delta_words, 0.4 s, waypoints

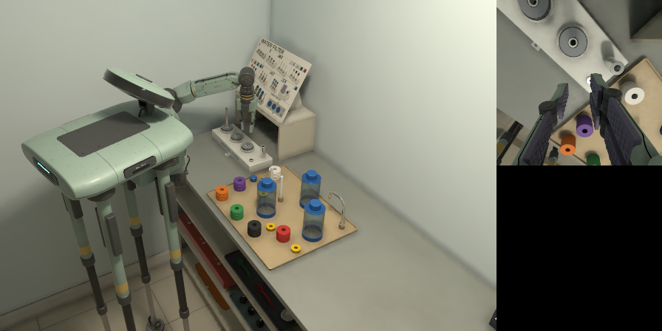R -5 1039 1804, 0 100 1, 97 0 -25, 28. Base. Camera 1243, 0 57 82, 100 0 0

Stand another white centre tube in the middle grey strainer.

R right 64 down 12 near 140 tipnear 1 B500500500
